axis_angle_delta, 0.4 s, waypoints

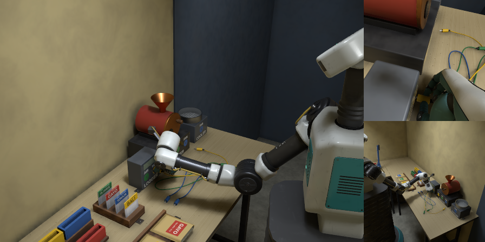R 592 -324 861, 49 10 -86, -41 -85 -33, 2, tips 17 34 106, 19 57 107, 6 45 64, -10 42 57, -22 41 52. Base. Camera 224 895 1782, 19 -86 -47, -98 -22 0

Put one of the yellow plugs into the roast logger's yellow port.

position: 1.2 0.1 0.4; rotation: 0.32 -0.71 0.62 0.7; gripper: 0.0; thumb: 0.5 2.5 -1.7; index: 0.6 -2.3 -1.8; middle: 0.0 0.0 0.0; ring: 0.0 0.0 0.0; little: 0.1 0.0 0.0
base: 0.0 0.0 0.0
